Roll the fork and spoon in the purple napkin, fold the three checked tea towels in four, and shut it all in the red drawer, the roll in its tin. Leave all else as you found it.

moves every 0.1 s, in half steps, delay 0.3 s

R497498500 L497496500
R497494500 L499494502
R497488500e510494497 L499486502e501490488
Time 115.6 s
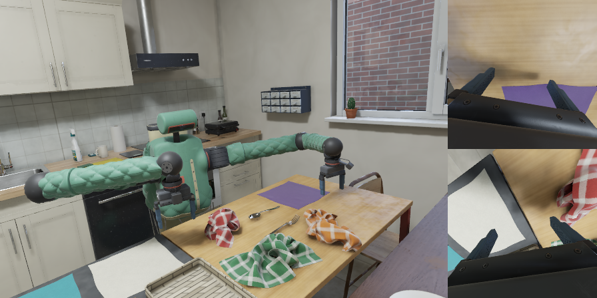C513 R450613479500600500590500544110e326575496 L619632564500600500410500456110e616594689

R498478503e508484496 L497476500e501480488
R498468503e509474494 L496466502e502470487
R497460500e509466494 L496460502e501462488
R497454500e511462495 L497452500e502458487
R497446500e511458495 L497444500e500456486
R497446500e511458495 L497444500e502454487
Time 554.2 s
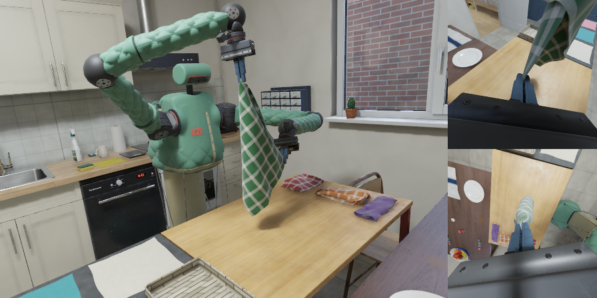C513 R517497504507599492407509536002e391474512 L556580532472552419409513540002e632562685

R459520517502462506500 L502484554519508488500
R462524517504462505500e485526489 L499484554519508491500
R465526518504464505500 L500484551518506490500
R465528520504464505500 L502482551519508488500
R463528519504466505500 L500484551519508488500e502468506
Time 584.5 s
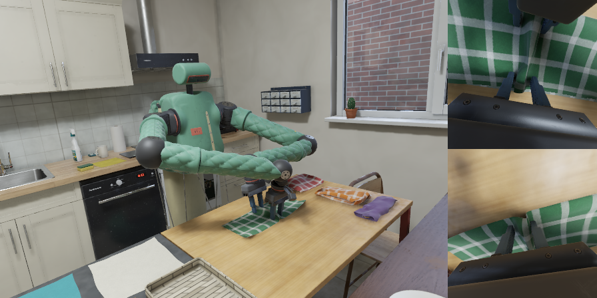C513 R545638524489598514422500437034e431549496 L528638542511598486422500437032e608589640

hold
L500504503500500500497
hold
R500502503
R500504503500500500493 L501504504500500500496
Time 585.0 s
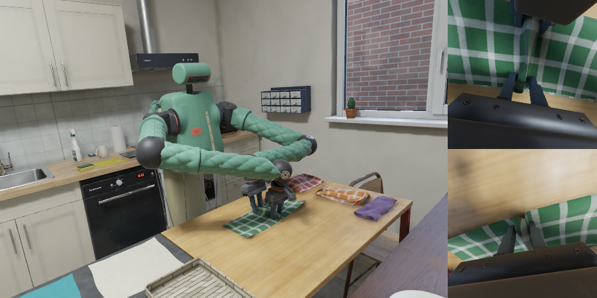C513 R545638524489599513422500437029e431549496 L528638541511598487422500437026e608589640

hold
hold
hold
R498502504500500500493 L501506504500500500493
hold
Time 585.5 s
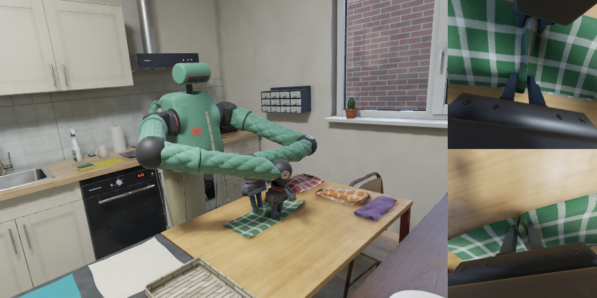C513 R545638524489599513422500437022e431549496 L528638541511598487422500437023e608589640

R500504503 L501504504
hold
R498504504501500502494 L501504504502500499493
hold
hold
hold
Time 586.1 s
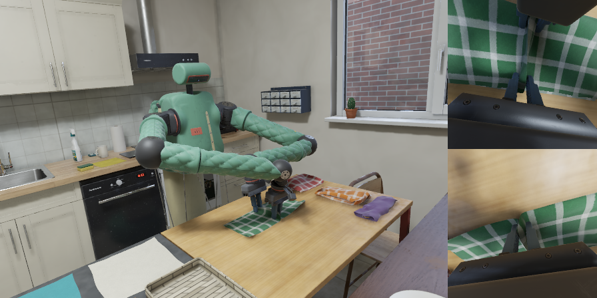C513 R545638524489599513422500437016e431549496 L528638541511598486422500437017e608589640

R500502503500500500495 L503506503500500500494
R500504503500500500495 L501504504500500500494
hold
L500506503
hold
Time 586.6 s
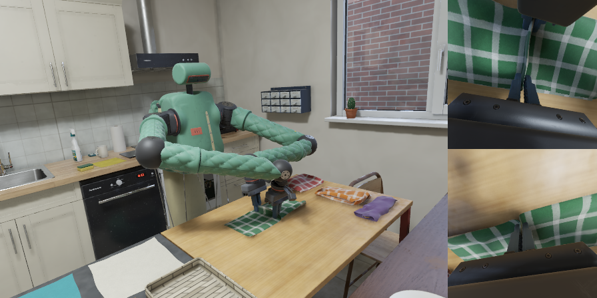C513 R545638524489598513422500437004e431549496 L528638541511598486422499437008e609589640

hold
R500502503 L500504503
hold
R500504503
hold
hold
hold
hold
hold
R500502503
hold
R500504503
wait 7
R500502503
hold
R500504503
hold
hold
hold
hold
hold
hold
R500502503
hold
R500504503
hold
hold
hold
hold
hold
R500502503
hold
R500504503
hold
hold
hold
hold
R500502503
hold
R500504503
hold
hold
hold
R500500503 L500500503
R500496503 L500496503
R500492503 L500492503
R500486503 L498488504
R498478504 L498482504
R498476504 L498478504
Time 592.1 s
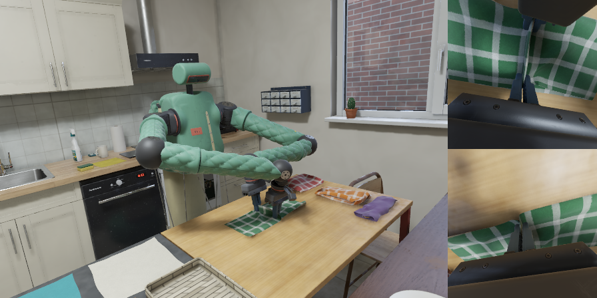C513 R545638524489598514422500437004e431549496 L528638542511599487422500437004e609589640

R500476503 L500476503500500497500
R501476502 L500478503
R501476502 L498478501
R501474502 L500476503
R498460501 L498462501
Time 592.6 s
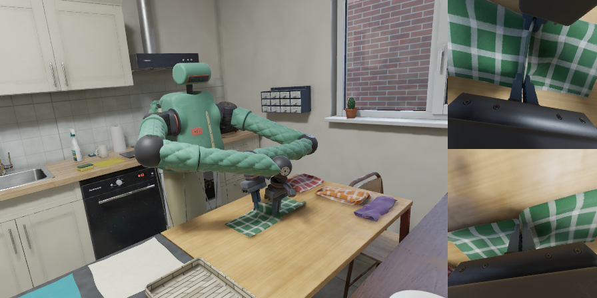C513 R545634524489598514422500437003e430547495 L528634542512598487422501437004e609587640

R497448500 L497448503
R497442500 L496440501
R497440500 L496440501
R496440498 L494442500e502472485
R496442498 L494442500
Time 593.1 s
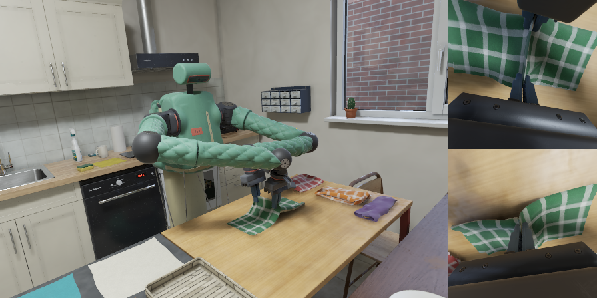C513 R545625524489598514422500437004e429543495 L528625541512598487422501437004e609584638

R496440498e501476502 L497440500
R497440500e505474503 L497440500e505452488
R497440500e507478502 L496440501e511428488
R497442500 L496440501e506440489
R497442500 L496442501e503462492
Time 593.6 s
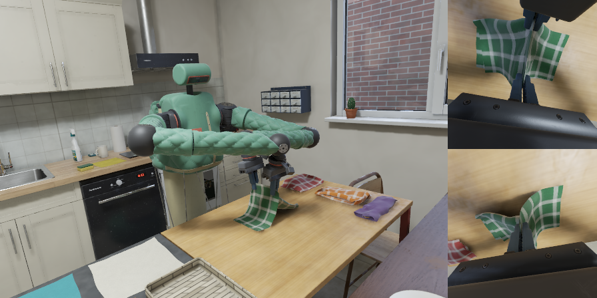C513 R544610523489598514422500437004e426535495 L527610541512598487422501437004e610576634

R497440500 L496442501e502450490
R496442498 L496440501e505434493
R497440500 L497440500e503442495
R497448500 L497448503
R497458500 L497458503
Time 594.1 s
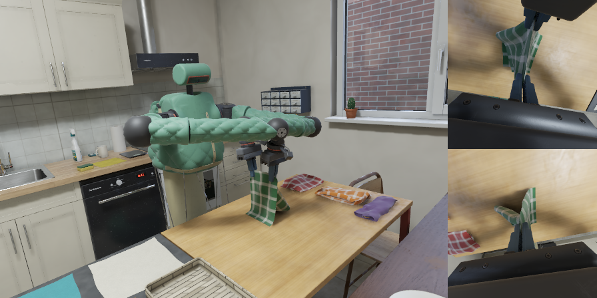C513 R543595522489598514422500437004e424528495 L526595540512598487422501437004e611559631

R500466500 L498466501
R500476500 L498476501
hold
R500494503
hold
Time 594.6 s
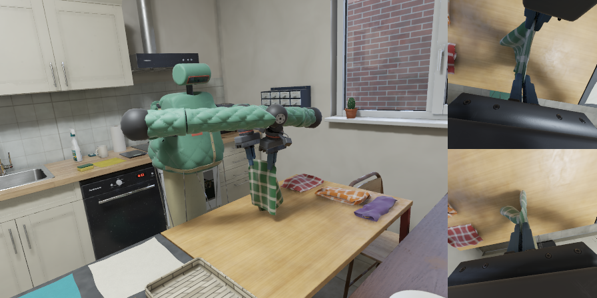C513 R542583521489598514422500437004e423522496 L525583540512598487422501437004e611548629

hold
hold
hold
hold
hold
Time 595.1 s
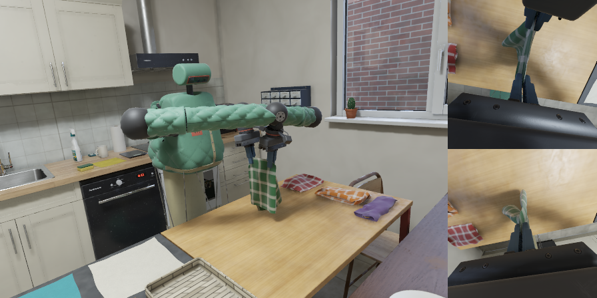C513 R542581521489598514422500437004e423522496 L525581539512598487422501437004e611548629

hold
hold
hold
hold
hold
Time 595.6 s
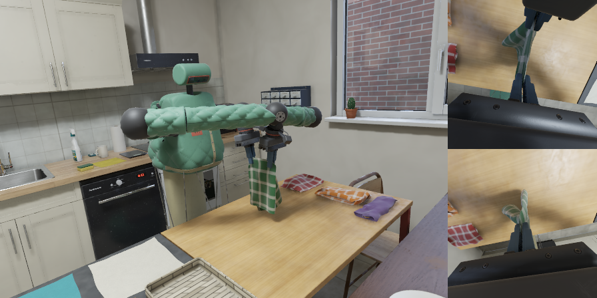C513 R542582521489598514422500437004e423522496 L525582539512598487422501437004e611548629

hold
hold
hold
hold
hold
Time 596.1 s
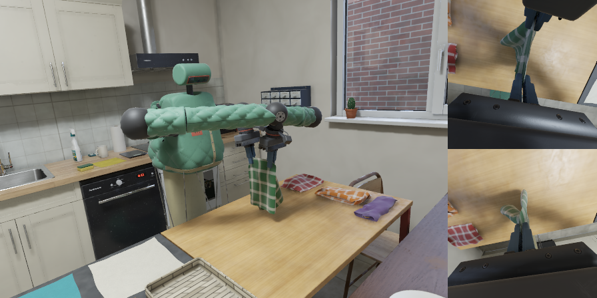C513 R542582521489598514422500437004e423522496 L525582539512598487422501437004e611548629

hold
hold
hold
hold
hold
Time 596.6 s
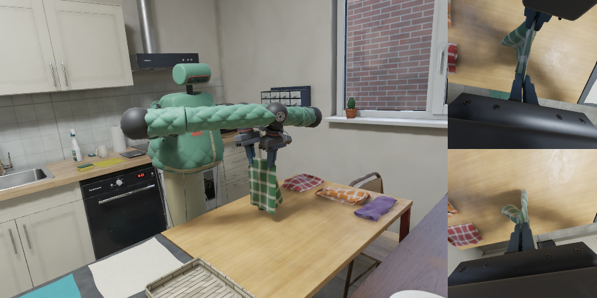C513 R542582521489598514422500437004e423522496 L525582539512598487422501437004e611548629

hold
hold
hold
hold
hold
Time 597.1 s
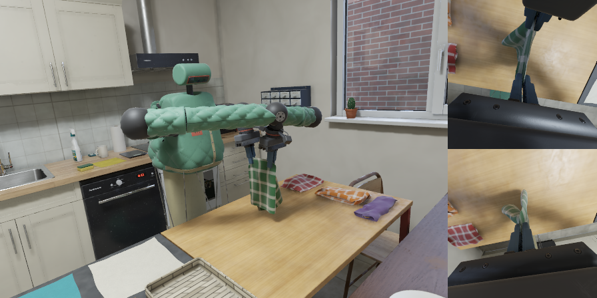C513 R542582521489598514422500437004e423522496 L525582539512598487422501437004e611548629

hold
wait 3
R503504503 L501504504
R503514503 L502512506
R504522505 L504520507500500503500
R504526505 L505526509
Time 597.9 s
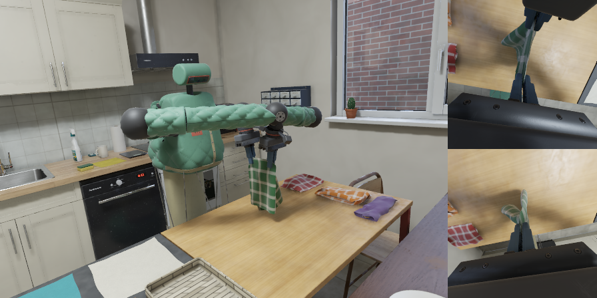C513 R542582521489598514422500437004e423522496 L525582539512598487422501437004e611548629

R505532506 L506536510
R505538506499500498500 L504540507
R496536498500500497500 L494536500502500499500
R485530489503500495500 L485530492505500496500
R480526486505500493500 L478528487506500495500
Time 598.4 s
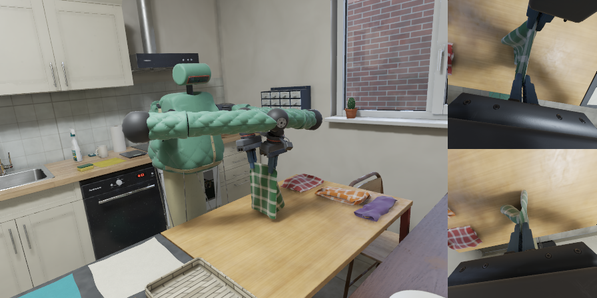C513 R542587521489598514422500437004e424525495 L526587540511598487422500437004e612552631

R478528484505500493500e476524494 L477528486505500493500
R480528486503500495500 L478526487503500495500
R481526487503500495500 L479526489503500495500
R484526488505500493500 L479528489506500495500
R482524486505500493500 L481526487506500495500
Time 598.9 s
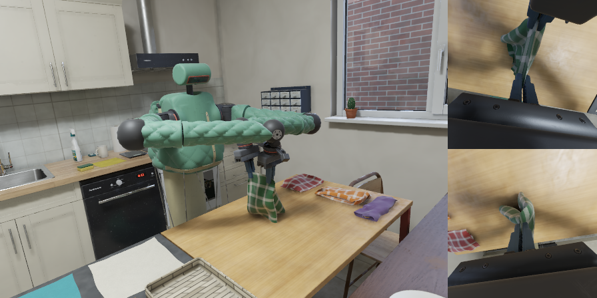C513 R540597519492598516422504437004e418531494 L524597538514598490423504437004e609556626

R481526485505500493500 L480528486505500493500e475508469
R482526486503500495500 L478526487503500495500e476502470
R480524486503500495500 L477524486505500496500e474486467
R478522484505500493500 L477520486506500495500e470472463
R477522483505500493500 L477520486505500493500e466482461
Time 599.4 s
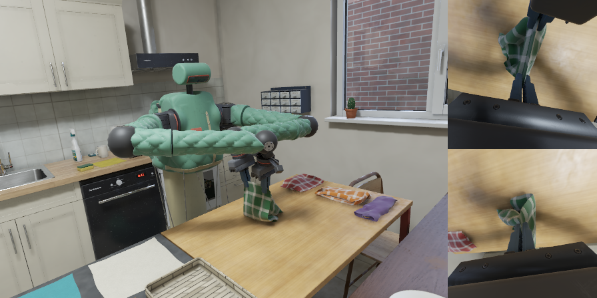C513 R534606514498598521423512437003e409537493 L518606533520598494423512437004e602558618

R477522483503500495500 L476524484505500493500e466502464
R478522484503500495500 L476522484505500496500e464512465
R478522484505500493500 L477522486505500496500e468510470
R478520484506500495500 L477522486503500495500e463514466
R477522483505500496500 L476522484505500493500e464514468
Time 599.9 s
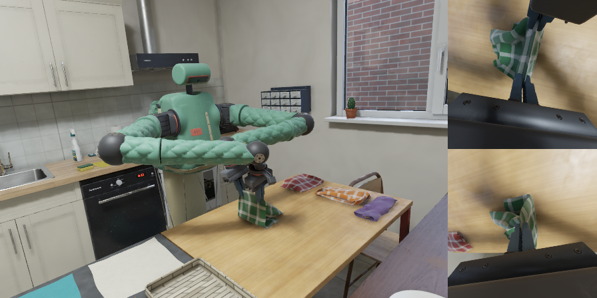C513 R528613509504597525424519438003e400542493 L512613528526597499424519438004e595553610

R477522483503500495500 L476522484506500495500
R477522480505500493500 L476520484506500495500
R479518482505500493500 L474518483503500495500e460488466
R476516481503500495500 L473518481503500495500e452472460
R474514480503500495500 L473514481503500495500e450482461
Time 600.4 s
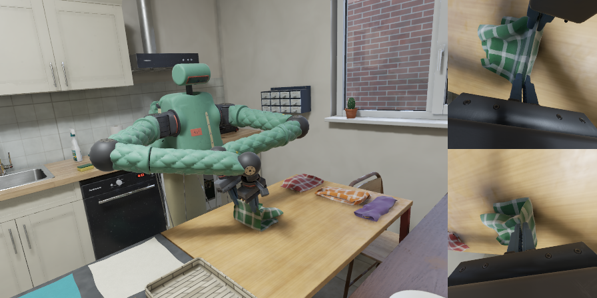C513 R521620504508595529425525439003e392547493 L505620523530595503425526439004e586555602

R474516480503500495500 L471514483505500496500e451506466
R474518480503500495500 L473516481505500496500e454512469
R474514480503500495500 L473516481505500496500
R474514480505500493500 L470516481506500495500
R474512480505502493500 L473514481505500493500
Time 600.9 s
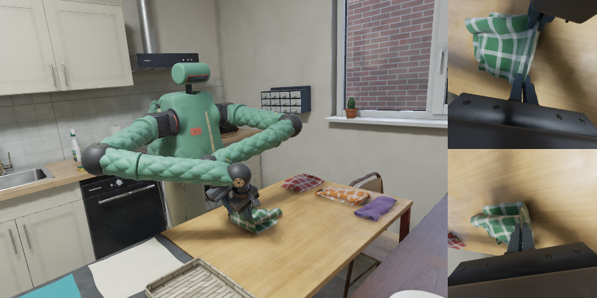C513 R515626499513593533427532440003e384550495 L499625518535593507427532440004e575551593

R476514481 L473514484
R477510483503500497500 L476510484503500497500
R477510483503500497500e491506502 L477510483503500497500
R477510483502500496500e490510504 L474510483502500496500
R481508485502500496500e494512502 L478508487502500496500
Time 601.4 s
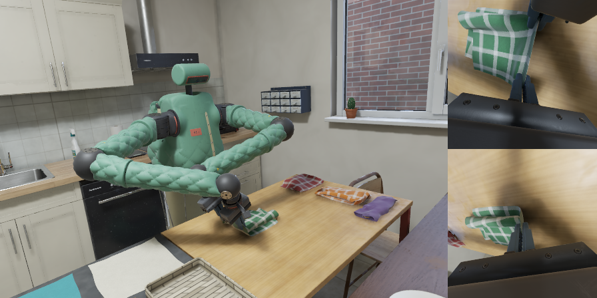C513 R508630493518591537428538442003e376554496 L492630512540591510428538441004e564554587

R484506488 L481504490
R489504491502500499500 L488504492502500499500
R493500495 L490502495
hold
hold
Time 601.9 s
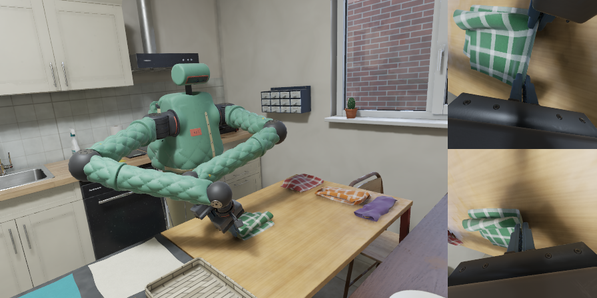C513 R501634488521590539429541442003e371555498 L486634507542590513430541442004e555556582

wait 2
R501496502
R501496502499500498504 L500496503500500500503
hold
R501496502500500500508 L500498503500500500507
L500498503
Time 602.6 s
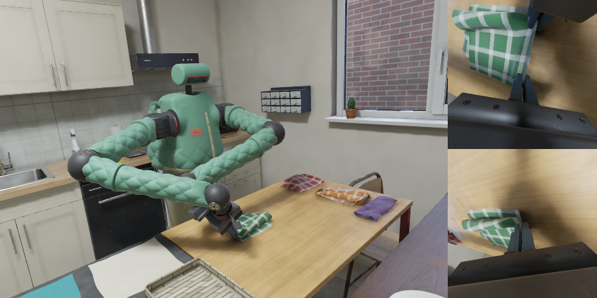C513 R500635487521589540430542443003e370556498 L484634506543589513430542442004e553556581

R500498503500500500511 L500498503500500500518
hold
R498498504499500498511 L498498501500500500529
hold
R497490500 L497490500
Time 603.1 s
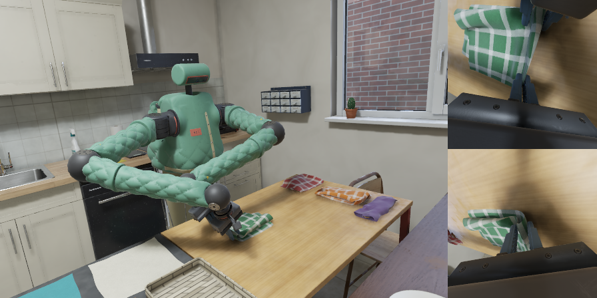C513 R501635487521589540430542443022e370556498 L484635506543589513430542443004e553556581

R493478495 L495478497
R489470491 L489470494
R488468492 L486468493
R488466492500500500503 L485466495500502500503e473490487
R489468494 L488468495e478486490
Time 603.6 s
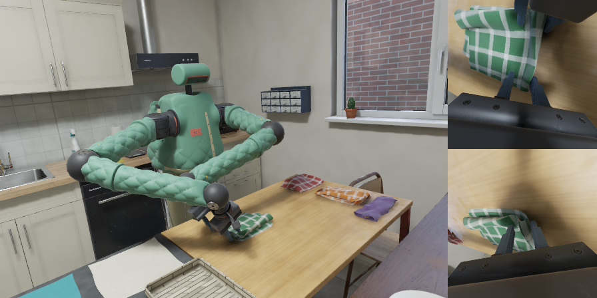C513 R500633486522589539430543442033e368555498 L483633505543589513430542443033e552556581

R496466495498500504500 L494466502497500503500
R503460500492500509500 L503460513494498508500
R512450505488500513500 L513452521489500512500
R515452508488500513500 L517454525488500513500
R514452507488500513500e536472490 L514454525488500513500
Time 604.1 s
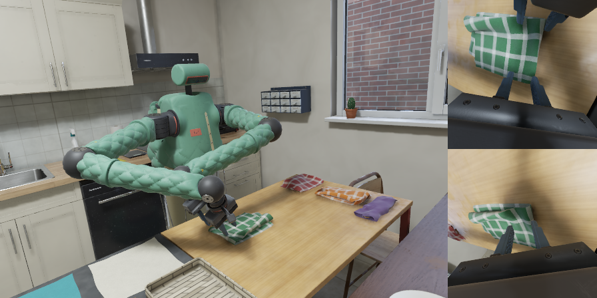C513 R497626484521590539430542442036e366553499 L480625504543590512429541443036e550551580

R510454505489500515503 L511454522491500514503e541494523
R507458505491500514500e537482494 L510458520492500512500e537490521
R507464505492500509500e530492492 L509464519491500511500e527498516
R505474503494500508500 L506474516494500508500e523506514
R505476503495500507500 L506478510495500507500
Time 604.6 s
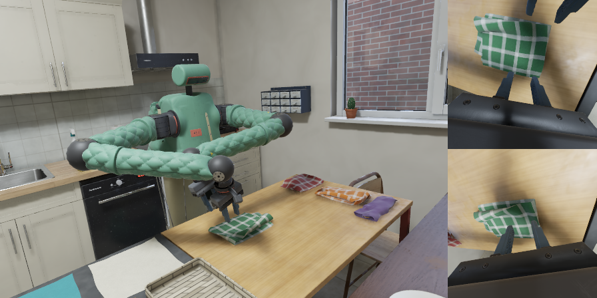C513 R500613484509595529425526439040e372544497 L484613509531595503425527439036e565548586

R504484505495500504500 L504484507
L502488506
hold
R500496503
hold
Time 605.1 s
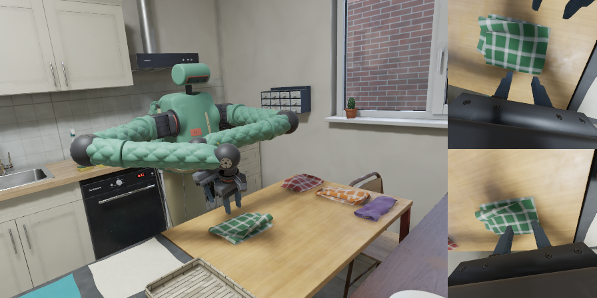C513 R502607484503597524424518438039e376541496 L486607512524597498423518438039e572546591

L500498503498500501500
L504496505498500501503
L516494510500502503500
L529494515500506503504
L541494520500508503500
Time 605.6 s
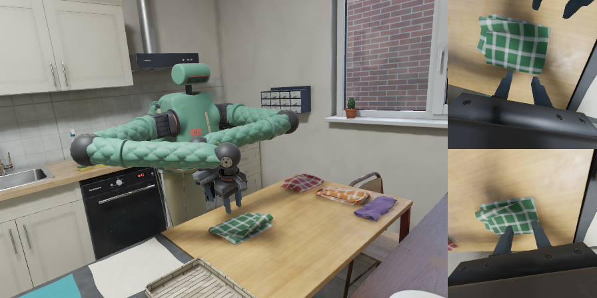C513 R502607484503597524424517438039e376541496 L486607512524597497423517438039e572546591

L551492525500510506504
L565490528499514508500e559504546
Re511498498 L580490534501516510504
L585488537502518509500
L588486537499518508504
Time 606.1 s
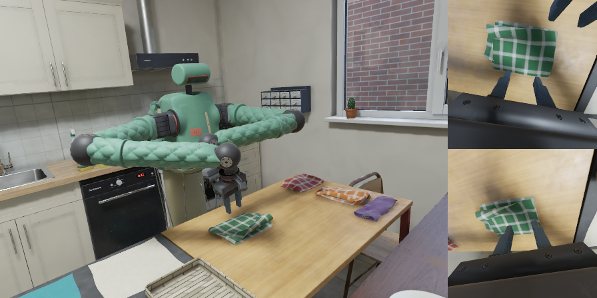C513 R502607484503597524424517438039e376541496 L496606516520598496419514444047e581546597

L585490537499518508500
L584488535501516510504
L585490537501516510500
L587492535501518507500e551510570
L592496523501524504500e543506564
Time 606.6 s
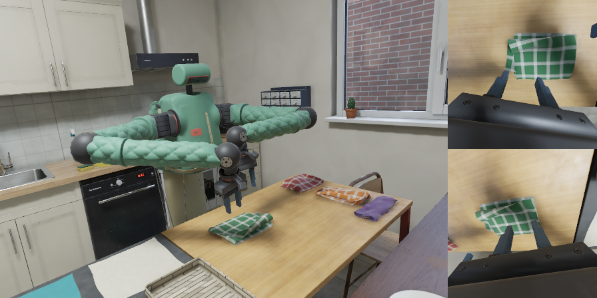C513 R502607485503597524424517438039e376540496 L519603525511599493409507458059e601546616

L597504511501528502505e532506552
L600510505503528500500
L602510504503528500500
L599508504503528500500
L603508505502530499504
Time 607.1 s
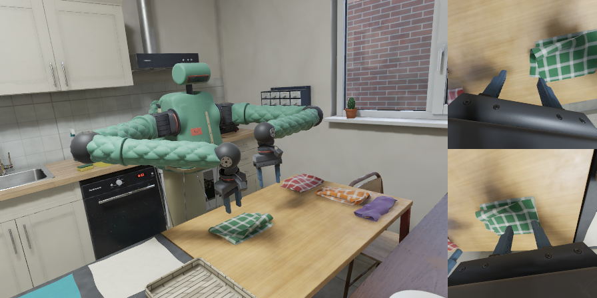C513 R502607485503597524424517438039e376539496 L541603530504600493403502476064e615548635

L602508504502530499500e516502534
L603508505502530499500
L603508505502530499500
L602508504503530500504
L600510505503530500500
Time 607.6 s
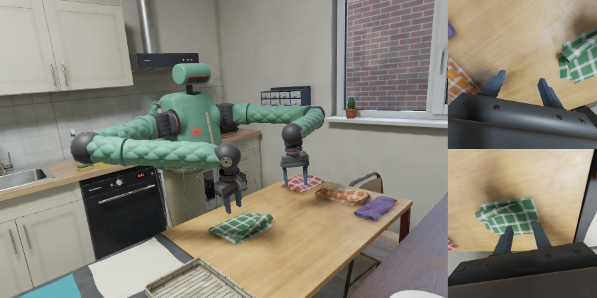C513 R502607484503597524424517438039e376540496 L569607530502600494400503503068e622549648

L600510505500530500503e505508514
L603510505500530500500e504502510
L603508505502528499500
L602510507502528499500
L599508504502530499504
